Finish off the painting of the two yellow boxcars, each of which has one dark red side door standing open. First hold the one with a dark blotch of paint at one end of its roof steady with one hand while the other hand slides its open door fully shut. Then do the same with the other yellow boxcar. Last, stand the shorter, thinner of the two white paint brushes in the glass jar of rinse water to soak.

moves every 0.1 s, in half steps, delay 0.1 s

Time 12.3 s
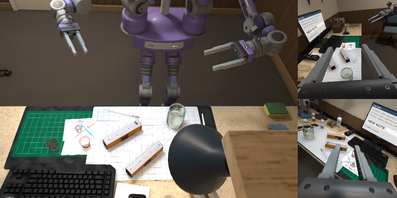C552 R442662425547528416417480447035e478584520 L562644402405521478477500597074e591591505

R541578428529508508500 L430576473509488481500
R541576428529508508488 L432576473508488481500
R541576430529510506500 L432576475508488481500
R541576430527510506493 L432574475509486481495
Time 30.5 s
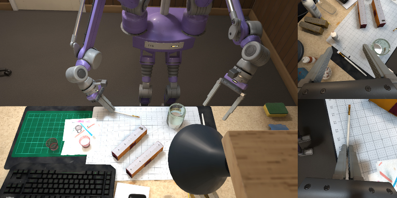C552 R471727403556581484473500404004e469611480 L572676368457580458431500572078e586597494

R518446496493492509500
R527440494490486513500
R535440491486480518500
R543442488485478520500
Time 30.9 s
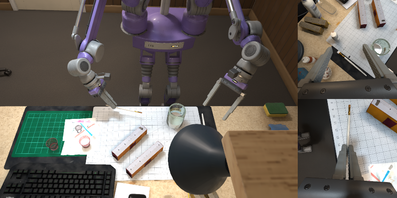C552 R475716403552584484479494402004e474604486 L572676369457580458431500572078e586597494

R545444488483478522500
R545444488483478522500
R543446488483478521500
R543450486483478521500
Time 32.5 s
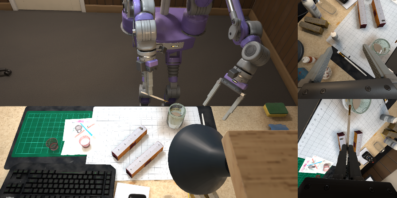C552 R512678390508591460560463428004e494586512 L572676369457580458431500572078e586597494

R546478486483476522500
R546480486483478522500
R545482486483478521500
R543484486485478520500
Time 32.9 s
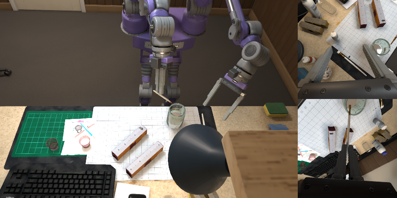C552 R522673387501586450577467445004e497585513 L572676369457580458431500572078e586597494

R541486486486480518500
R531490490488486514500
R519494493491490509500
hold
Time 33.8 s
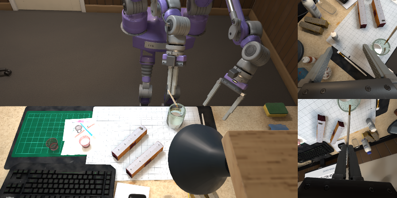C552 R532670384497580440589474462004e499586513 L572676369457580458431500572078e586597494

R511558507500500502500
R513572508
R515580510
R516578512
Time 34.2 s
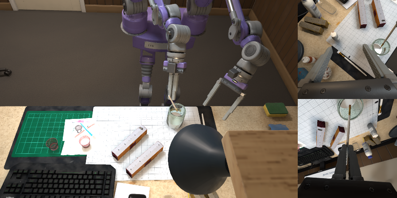C552 R534681385496579439589475462004e501587509 L572676369457580458431500572078e586597494

R513566510
R509552507
R507534505
R504520503
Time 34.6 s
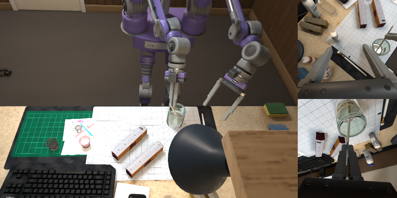C552 R537696387496579439589475462004e504591502 L572676369457580458431500572078e586597494

hold
hold
hold
R500500500500500500518
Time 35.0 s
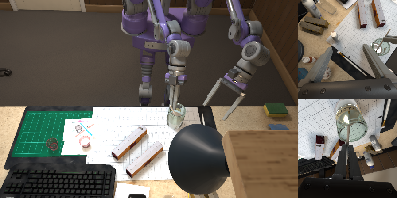C552 R537698387496580440589475462004e505592501 L572676369457580458431500572078e586597494

hold
hold
hold
R500496502
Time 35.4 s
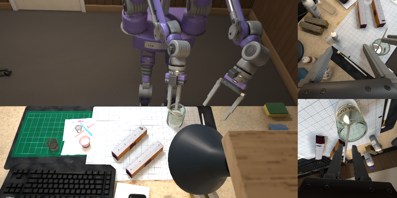C552 R537698388496580440589475462022e505592501 L572676369457580458431500572078e586597494

R501488506
R500474514500500500510
R501460524
R501448534500500500511
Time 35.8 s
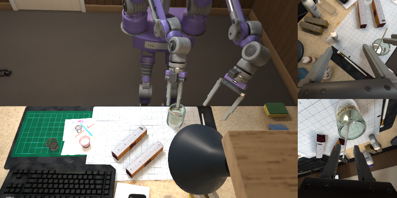C552 R537694390496580440589475462032e504590503 L572676368457580458431500572078e586597494

R498440543
R495436549500500500516
R489436556
R488440560500500500517
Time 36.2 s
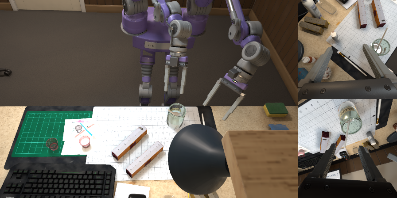C552 R537681399496580440589475462060e499585516 L572676368457580458431500572078e586597494

R486444560
R489454550500500500507
R493468535
R496482519
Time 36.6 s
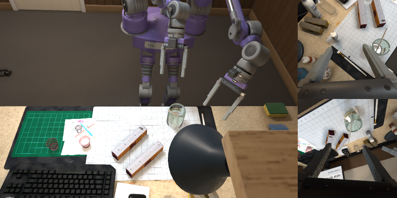C552 R534670411497580440589475462080e492581531 L572676369457580458431500572078e586597494

R497492506
hold
R500500500
hold
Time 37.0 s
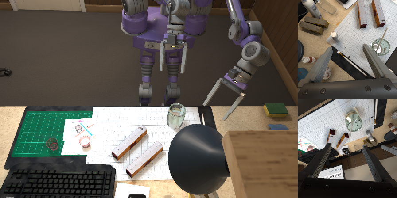C552 R534668413496580440589475462080e490581534 L572676369457580458431500572078e586597494

hold
hold
hold
hold
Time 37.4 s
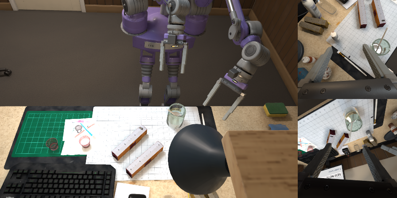C552 R534668413496580440589475462080e490581534 L572676369457580458431500572078e586597494

hold
hold
hold
hold
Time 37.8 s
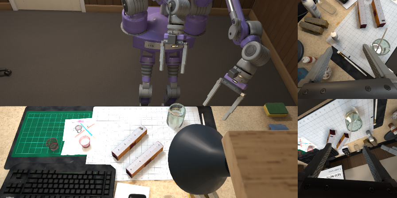C552 R534668413496580440589475462080e490581534 L572676369457580458431500572078e586597494

done
